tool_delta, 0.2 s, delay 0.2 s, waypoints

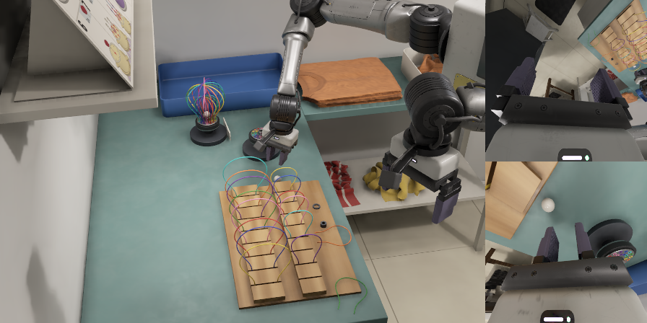R 65 1090 1466, -11 99 2, -87 -11 47, 30. L 259 648 756, 0 100 0, -60 0 80, 94. Base. Camera 1976, -2 60 80, 100 3 0

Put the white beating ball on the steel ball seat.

R523476510497499474500 L500500500 B500500500
